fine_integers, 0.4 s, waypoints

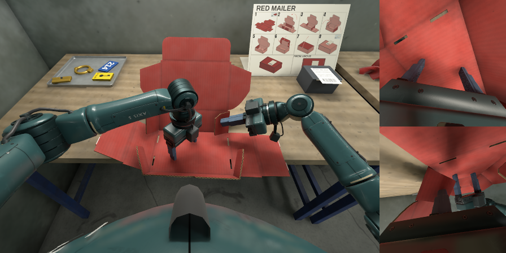R 504 -114 846, 20 86 -48, -97 22 -1, 0. L 444 18 795, 1 1 -100, 73 -68 0, 84. Base. Head 0 48. Camera 107 0 1265, 67 0 -74, 0 -100 0
50384,-11365,84649,-13570,16978,7998,0,44393,1839,79489,-28755,-12583,-147,8447,0,0,0,-6,8367

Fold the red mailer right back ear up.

51133,-10510,83911,-13335,17096,7900,0,44386,1854,78731,-28815,-12625,-188,8436,-5,-9,0,3,8355
